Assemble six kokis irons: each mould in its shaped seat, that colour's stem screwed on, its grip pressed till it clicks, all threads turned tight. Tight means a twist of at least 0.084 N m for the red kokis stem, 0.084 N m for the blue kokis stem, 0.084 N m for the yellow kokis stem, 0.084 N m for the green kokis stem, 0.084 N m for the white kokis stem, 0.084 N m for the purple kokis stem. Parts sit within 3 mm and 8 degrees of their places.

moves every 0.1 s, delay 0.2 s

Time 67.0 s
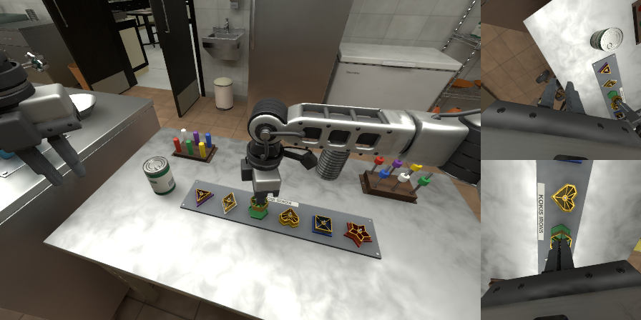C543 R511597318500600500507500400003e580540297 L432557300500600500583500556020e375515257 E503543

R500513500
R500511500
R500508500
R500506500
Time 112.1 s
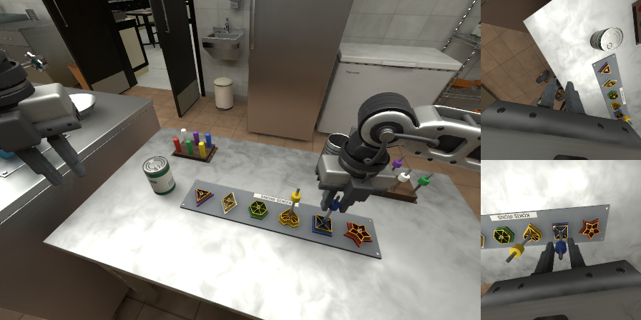C543 R549590307500600500600500498026e613538274 L432557300500600500583500556020e375515257 E503543

R500500500500447499488
R500500500500465500500
R500500500500488500500
R500500500500519500500e499497501
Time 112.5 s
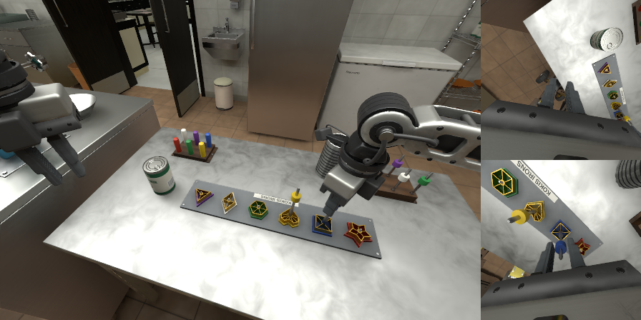C543 R549590307500600500570500571019e613538274 L432557300500600500583500556020e375515257 E503543

R500500500500543500494
R500500500500555500500
R500500500500557500500
R500500500500556500500
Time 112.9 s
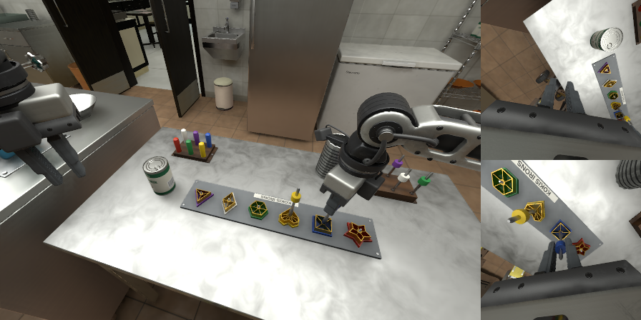C543 R549590307500600500582500557018e613538274 L432557300500600500583500556020e375515257 E503543

R500500500500556500500
R500500500500557500500e502498499
R501500500500557500500
R501500500500557500500
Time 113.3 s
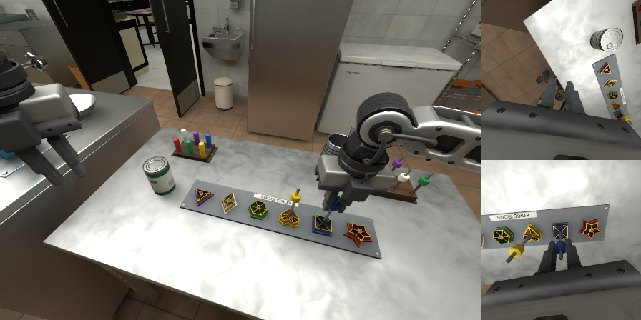C543 R549590307500600500597500478018e613539274 L432557300500600500583500556020e375515257 E503543

R500500500500557500500
R500500500500556500500
R500500500500556500500
R500500500500557500500
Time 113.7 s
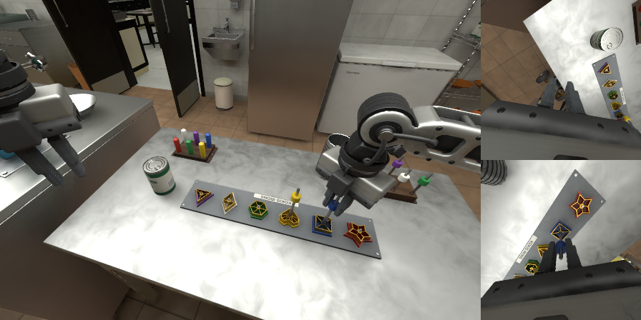C543 R549591307500600500548500412018e613539274 L432557300500600500583500556020e375515257 E503543

R500500500500553500500
R500500500500533499500
R500500500500512499500
hold
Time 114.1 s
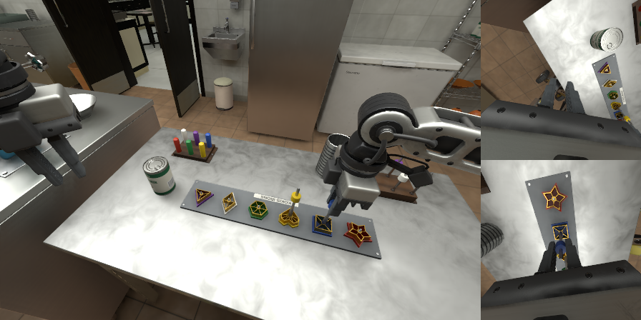C543 R549591307499600500470499405018e613541274 L432557300500600500583500556020e375515257 E503543

hold
R501500500500520500500
R501500500500541500500e501499499
R500500500500549500500
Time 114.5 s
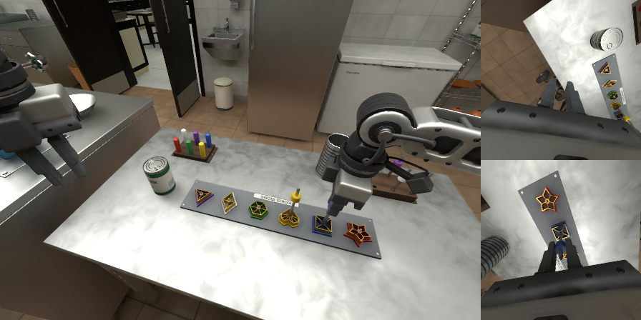C543 R549591307500600500460500408018e613541274 L432557300500600500583500556020e375515257 E503543

R500500500500549499500
R500500500500549499500
R500500500500550500500
R500500500500550500500
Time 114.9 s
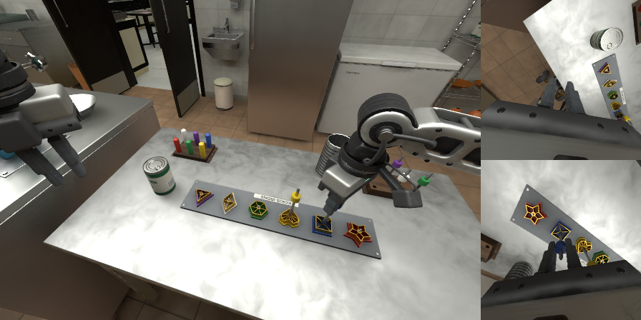C543 R549591307500600500412500452018e613541274 L432557300500600500583500556020e375515257 E503543

R501500500500546499500
R501500500500529499500
R500500500500512500500
hold
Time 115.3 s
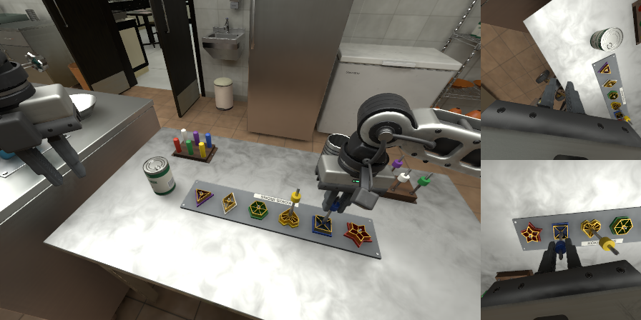C543 R549591307500600500402500520019e613543274 L432557300500600500583500556020e375515257 E503543

hold
R501500500500501500510
hold
hold
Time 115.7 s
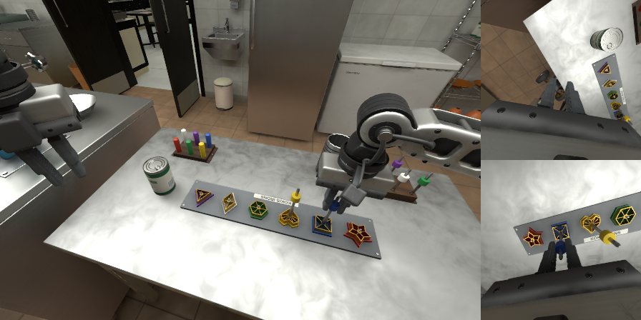C543 R549591307500600500404500529018e612543274 L432557300500600500583500556020e375515257 E503543

hold
R499499500
R499491500e500493502
R500480500
R501467500
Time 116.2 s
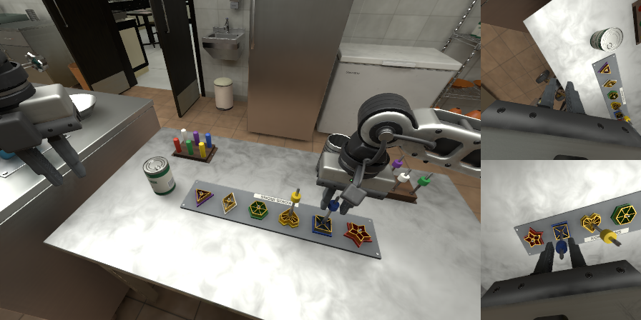C543 R549591307500600500405500530028e613543274 L432557300500600500583500556020e375515257 E503543

R503457501500499500506
R512456506500491500500
R525462511500482500500e509476491
R538478517500474500500e512483483
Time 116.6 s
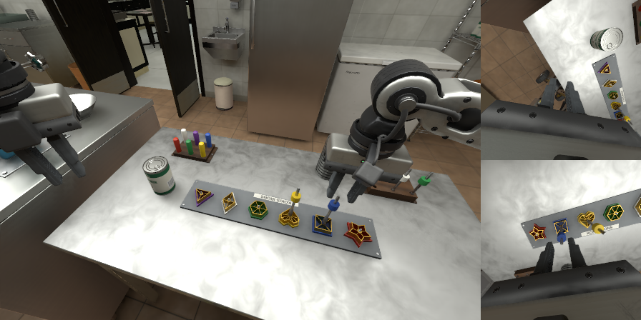C543 R550577308500600500405500530031e613537275 L432557300500600500583500556020e375515257 E503543

R546494520500469500500e514494480
R549506522500466499500e513502481
R549511522500465499500
R548514522500464500500
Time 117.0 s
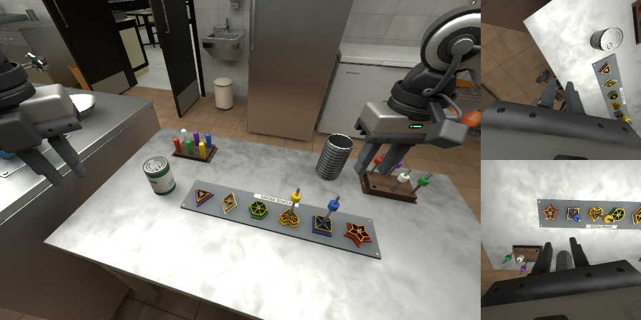C543 R564567314500600500400500495034e617531269 L432557300500600500583500556020e375515257 E503543

R548514521500464500500
R548514521501465500500
R546514521501465499500
R540514518500465499500
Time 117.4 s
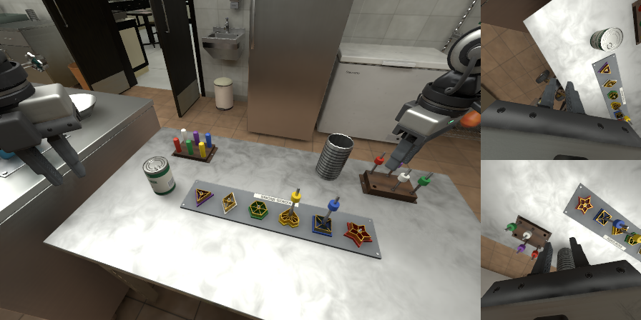C543 R585572324499600499416499446034e621532263 L432557300500600500583500556020e375515257 E503543

R531513514500465500500
R520513510501470500500
R510513505501477500500
R503508502500487499500
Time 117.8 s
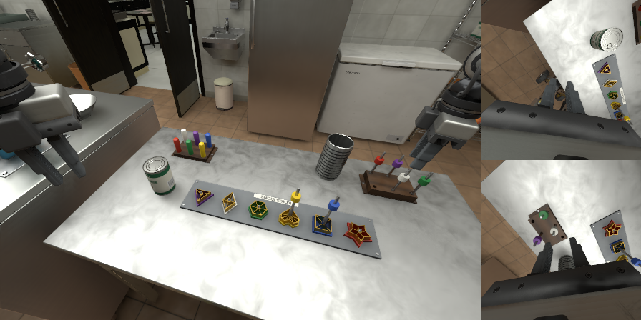C543 R602578331500600499452499412034e621534263 L432557300500600500583500556020e375515257 E503543

hold
hold
hold
R500508500
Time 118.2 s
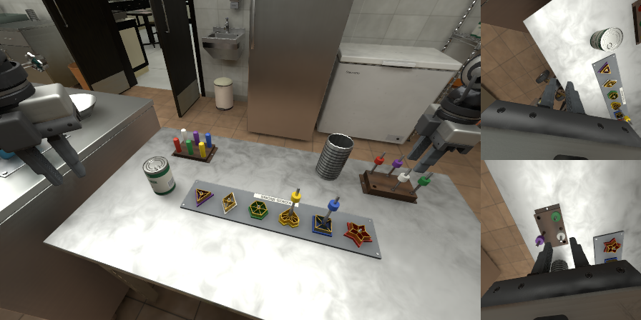C543 R605582333500600500472500404034e621535263 L432557300500600500583500556020e375515257 E503543

R499517500
R499522499
R500522499
R500519500
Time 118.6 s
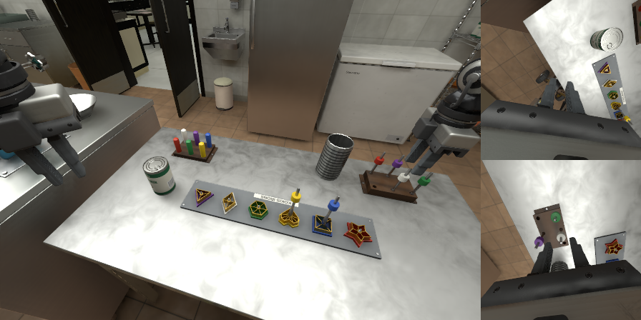C543 R605585333500600500472500404034e621536263 L432557300500600500583500556020e375515257 E503543

R500515500
R500511500
R500507500
R500503501
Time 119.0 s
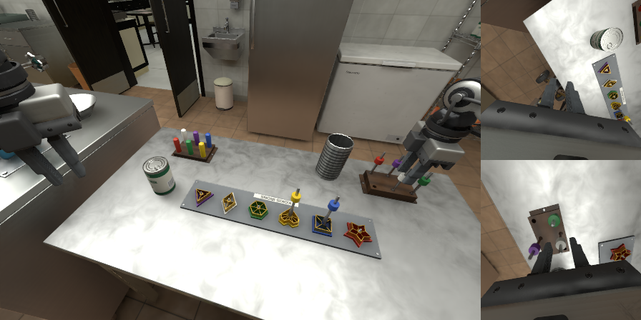C543 R605593333500600500472500404034e621538263 L432557300500600500583500556020e375515257 E503543

R500501500
hold
R500500500500500500466
hold
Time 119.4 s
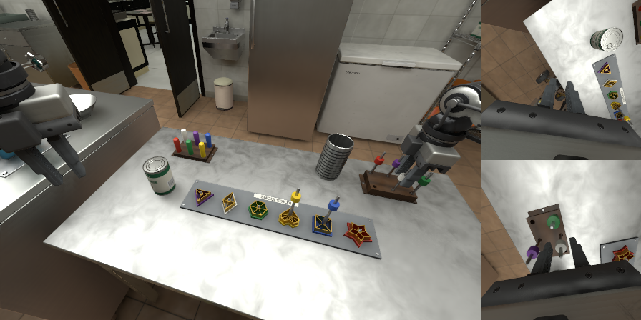C543 R605595333500600500472500404034e621539263 L432557300500600500583500556020e375515257 E503543

R500500500
hold
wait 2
R500491500
R499479500
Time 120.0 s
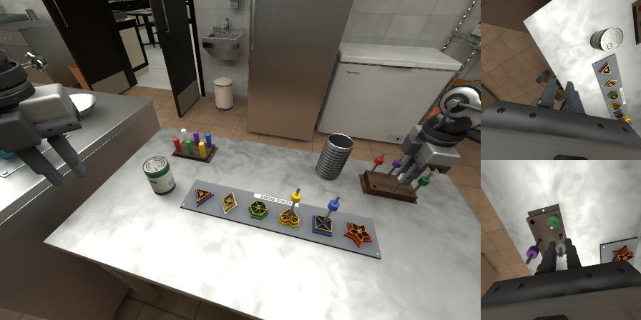C543 R605595333500600500472500404018e621539262 L432557300500600500583500556020e375515257 E503543

R497465500
R492458499500498500500e500485502
R477461498500491501500e498484506
R462469497500482500500e494491511
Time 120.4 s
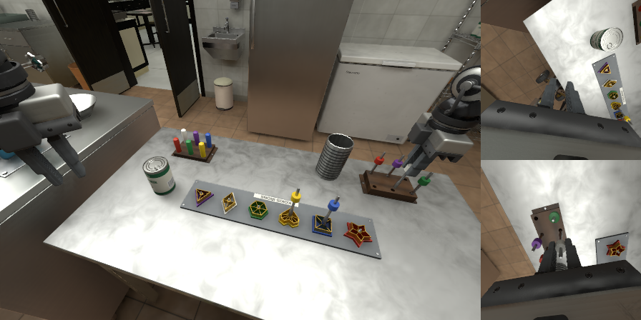C543 R604585333500600500473500404018e621537263 L432557300500600500583500556020e375515257 E503543

R452481497500473500500e492497514
R448491497500467500500e489498518
R446498496499465500500e487499520
R445501496499464500500
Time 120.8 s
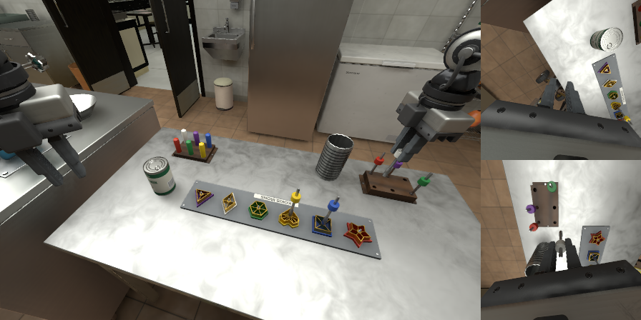C543 R587574331500600500503500400018e619533267 L432557300500600500583500556020e375515257 E503543

R446503495500464501500
R446504496500465501500
R446504496500465500500
R446504496500464500500
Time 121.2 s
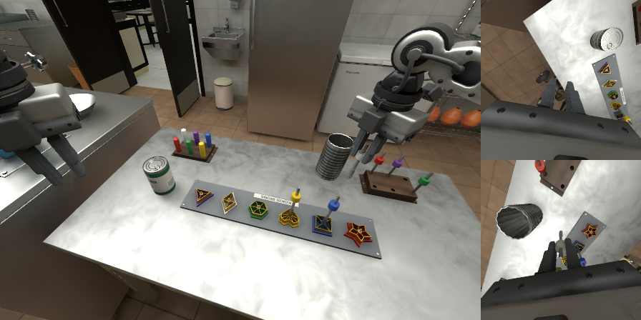C543 R564574329500600500554500416018e612532276 L432557300500600500583500556020e375515257 E503543

R446503496500464501500
R446503496500465501500
R446503496500465500500
R446503496500465500500
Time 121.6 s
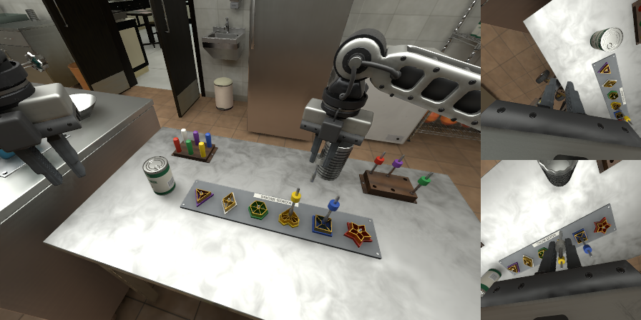C543 R541575327500600500589500455018e601534286 L432557300500600500583500556020e375515257 E503543

R446503495500464500500
R446503495500464500500
R446503496500465500500
R448503496500465501500
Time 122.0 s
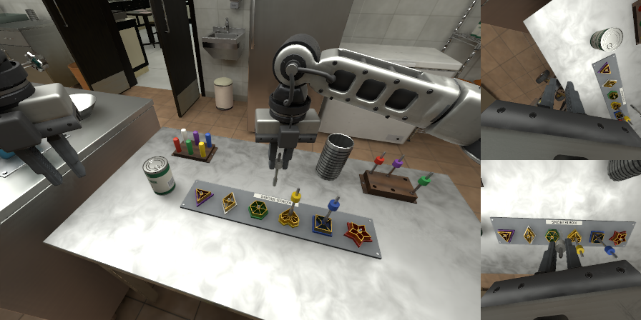C543 R517577325500600500600500507018e585534296 L432557300500600500583500556020e375515257 E503543

R455504497500464501500
R464505497501465501500
R476508498501470500500
R488510499500477500500
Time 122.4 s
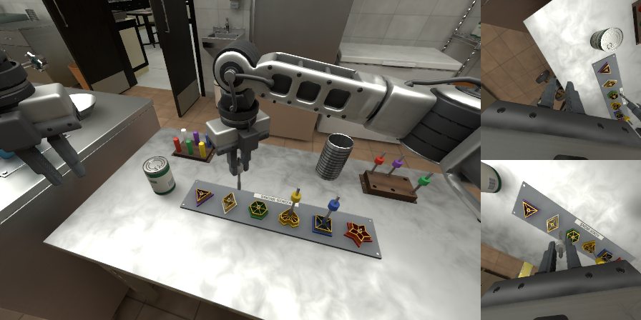C543 R497578324500600499583500556018e566534301 L432557300500600500583500556020e375515257 E503543

R496508500500487500500
hold
hold
hold
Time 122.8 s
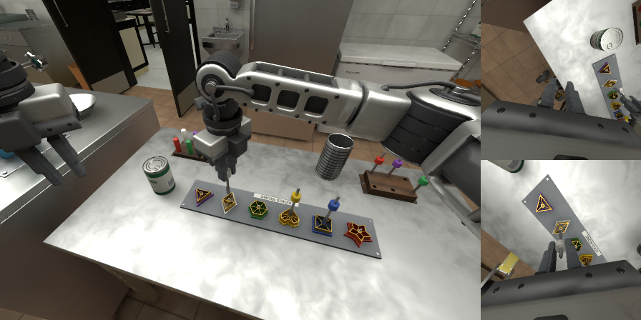C543 R492582323500600500564500577018e560534302 L432557300500600500583500556020e375515257 E503543

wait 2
R500505500500493500500
R500511500500487500500
R500513500500484500500
R500512501500485500500
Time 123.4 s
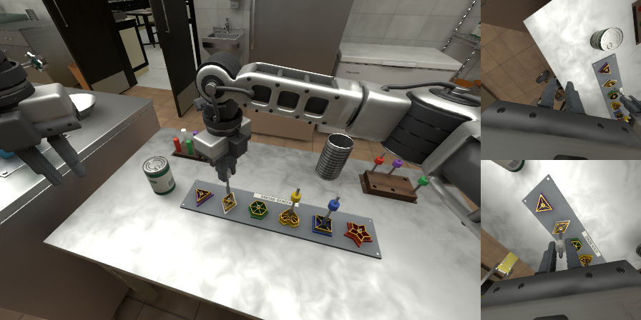C543 R492582323500600500561500579018e560535302 L432557300500600500583500556020e375515257 E503543

R500510500500490500500
R500509500
R500506500
R500504500500504500500
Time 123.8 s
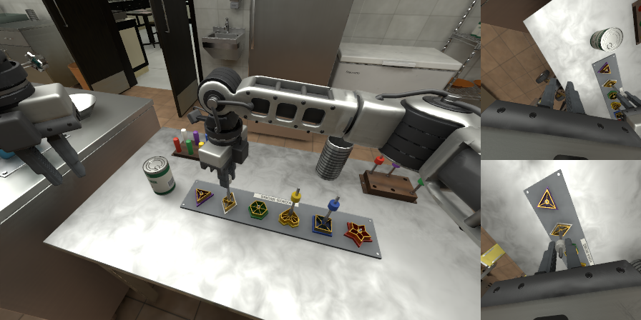C543 R492588323500600500544500590018e560537302 L432557300500600500583500556020e375515257 E503543

R500502500500523500500
R500502500500544500500
R500502500500555500500
R500502500500557500500
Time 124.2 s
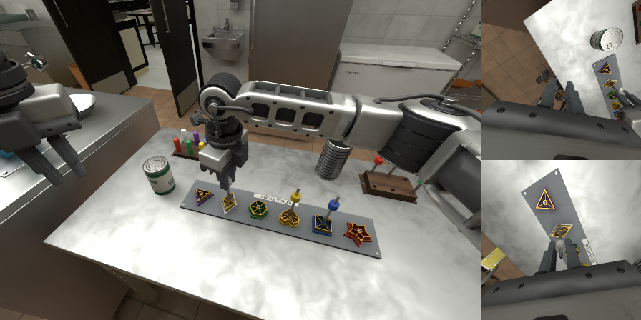C543 R492589323500600500555500583018e560538302 L432557300500600500583500556020e375515257 E503543

R500502500500557500500
R500502500500558500500
R500502500500558500500
R500502500500557500500
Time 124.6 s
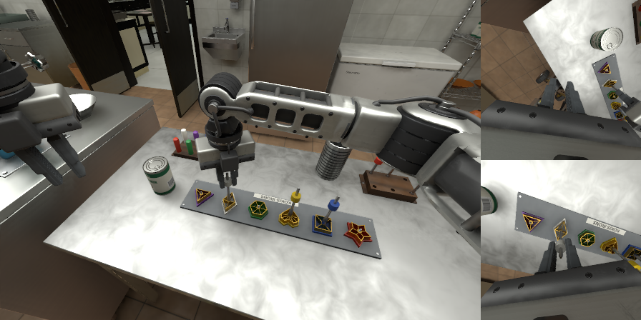C543 R492589323500600500598500518018e560539302 L432557300500600500583500556020e375515257 E503543

R500502500500557500500
R500502500500558500500e498508499
R500502500500558500500
R500502500500557500500
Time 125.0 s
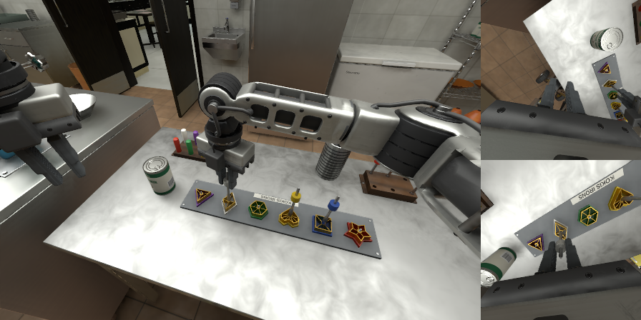C543 R492589323500600500579500439018e560541302 L432557300500600500583500556020e375515257 E503543

R500502500500557500500
R500502500500558500500
R500502500500558500500
R500502500500557500500e499510498
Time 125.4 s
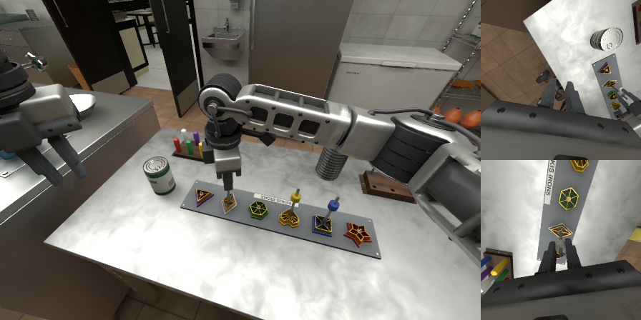C543 R492589323500600500508500400018e559543301 L432557300500600500583500556020e375515257 E503543

R500502500500557500500
R500502500500557500500e500501500
R500502500500558500500
R500502500500558500500
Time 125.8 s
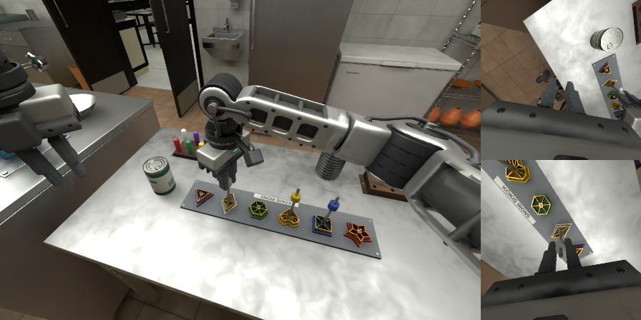C543 R492589323500600500431500427018e559546301 L432557300500600500583500556020e375515257 E503543

R500502500500557500500
R500502500500557500500e501499500
R500502500500558500500e502494501
R500502500500558500500
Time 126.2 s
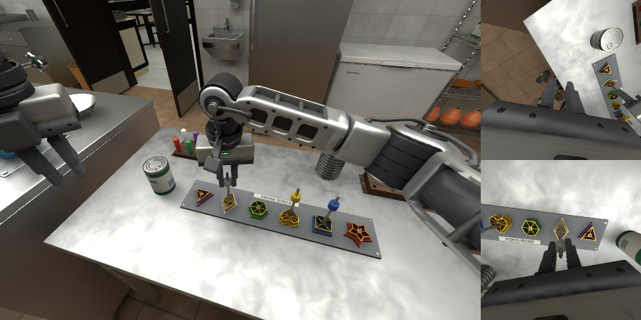C543 R492589323500600500400500502018e559547300 L432557300500600500583500556020e375515257 E503543

R500502500500557500500
R500502500500557500500
R500502500500557500500
R500502500500554500500
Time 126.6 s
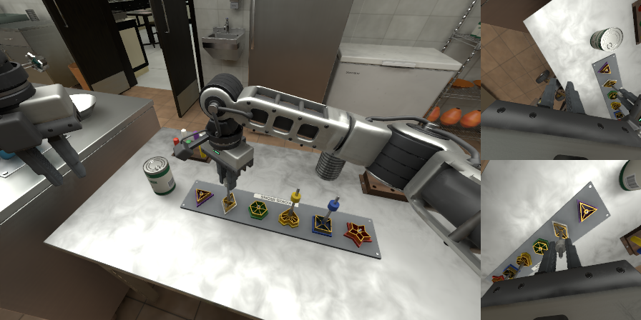C543 R492590323500600500434500576018e559547301 L432557300500600500583500556020e375515257 E503543

R500502500500535500500
hold
hold
hold
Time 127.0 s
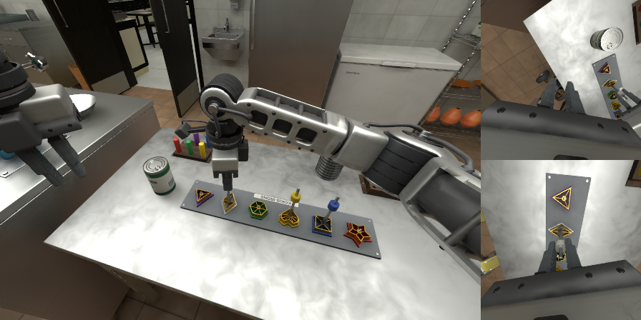C543 R492590323500600500499500600018e558549300 L432557300500600500583500556020e375515257 E503543

R500503500500478500510
R500503500500455500509
R500501500500445500500
R500499500500444500500
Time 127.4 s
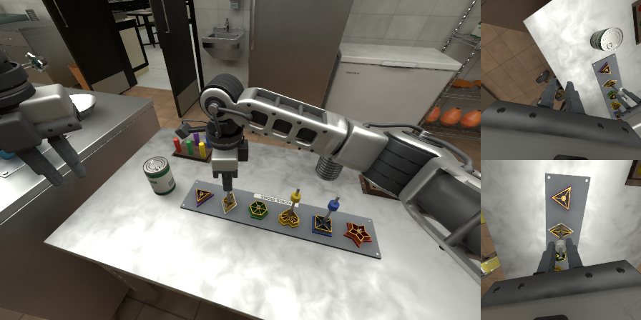C543 R492590323500600500488500599028e559549300 L432557300500600500583500556020e375515257 E503543

R500499500500444500500
R500500500500444500500
R500500500500444500500
R500500500500444500500
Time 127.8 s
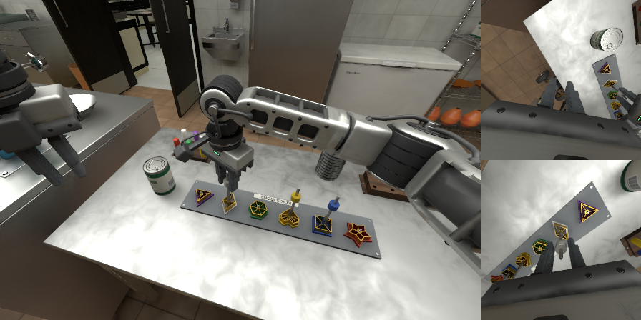C543 R492590323500600500420500559027e559545301 L432557300500600500583500556020e375515257 E503543

R500500501500444500500
R500500500500444500500
R500500500500444500500
R500500500500444501500
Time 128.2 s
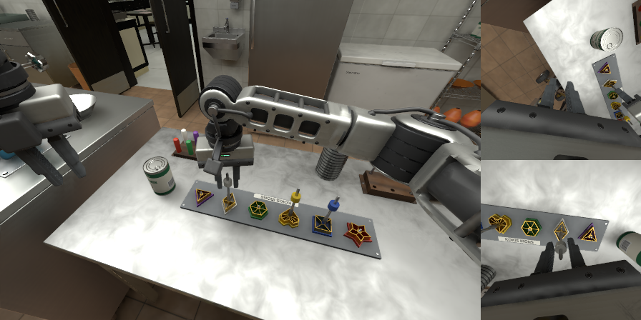C543 R492590323500600500402500481027e560543301 L432557300500600500583500556020e375515257 E503543

R500500500500445501500
R500500500500445500500
R500500500500444500500
R499500500500444500500
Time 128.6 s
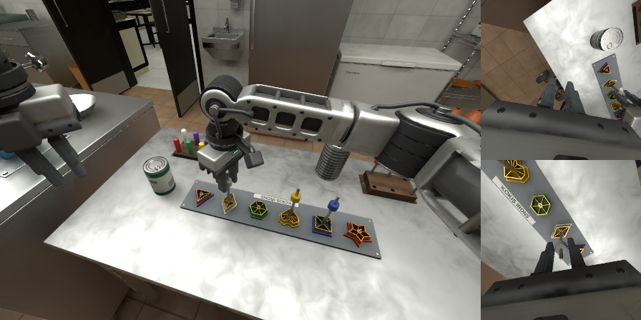C543 R492590323500600500447500415027e560541301 L432557300500600500583500556020e375515257 E503543

R500500500500444500500
R500500500500444500500
R500500500500444500500
R500500500500444500500
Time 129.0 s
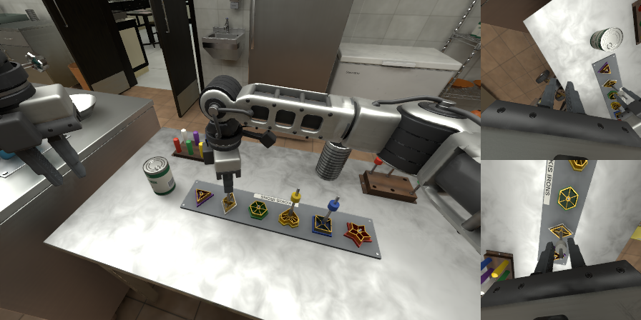C543 R492590323500600500526500403027e560539302 L432557300500600500583500556020e375515257 E503543

R500500500500444500500
R500500500500444500500
R500500500500444500500
R500500500500444500500
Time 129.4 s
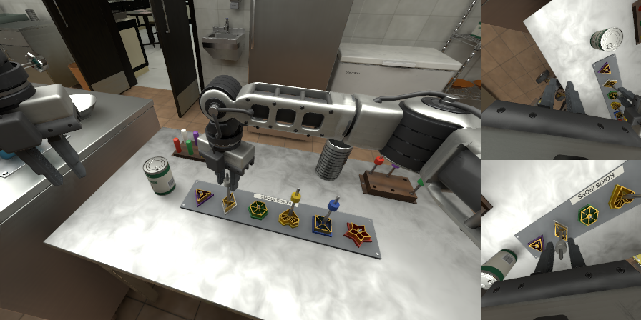C543 R492590323500600500589500454027e560537302 L432557300500600500583500556020e375515257 E503543

R500500500500444500500
R500500500500444500500e500500500
R500500500500444500500
R500500500500448500486
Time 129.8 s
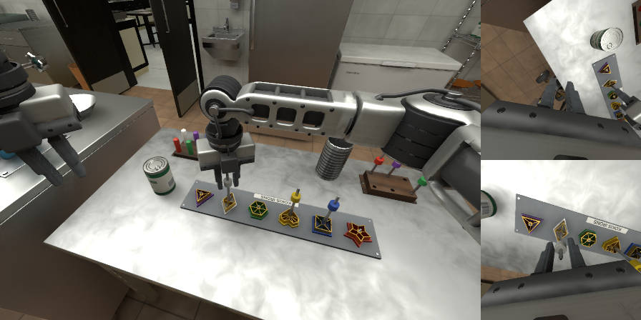C543 R492590323500600500594500534027e561536302 L432557300500600500583500556020e375515257 E503543

R500499500500466500500
R500500500500489500500
R500500500500519500500
R500500500500543500493
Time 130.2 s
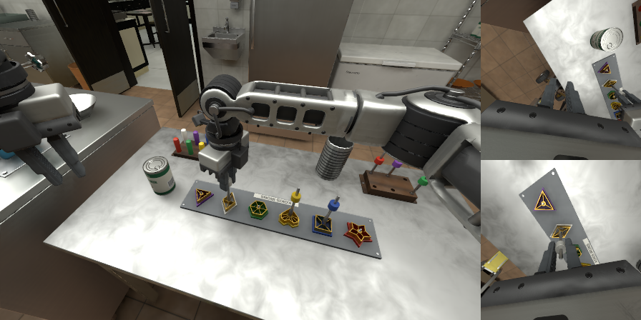C543 R492590323500600500550500586018e561535302 L432557300500600500583500556020e375515257 E503543

R500500500500554500504
R500500500500556500500
R500500500500557500500
R500500500500557500500
